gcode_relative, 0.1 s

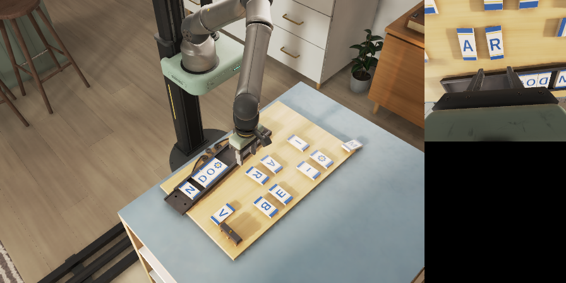R 547 -229 70, 0 0 -100, 3 -100 0, 52. Base. Camera 1140 -811 1091, -53 40 -75, 66 74 -7

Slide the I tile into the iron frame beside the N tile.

G91 G1 X6.3 Y22.9 Z0.0 A-0.1 B0.0 C-0.5 S51.8
